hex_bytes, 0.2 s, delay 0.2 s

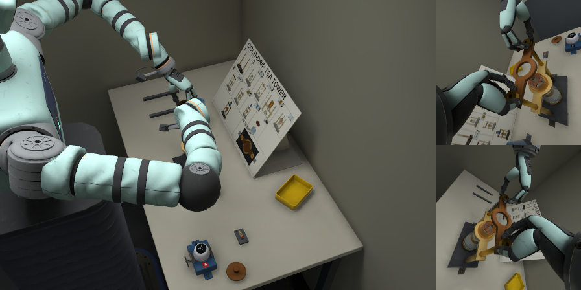R -71 961 890, 0 100 0, 16 0 99, 16, tips 14 25 104, 21 50 104, 1 56 105. L -121 961 1034, -1 100 0, -94 -1 34, 14, tips 19 -28 103, 27 -54 104, 1 -54 105. Base. Camera 2012, -1 75 67, 100 1 0

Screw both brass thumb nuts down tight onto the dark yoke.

8017FB7FD7F8803821FFF7A07C28798077E97F28057FF8108027F77FE7EF7FD831FFF7F88148147FD8157E580080D7E8801804800
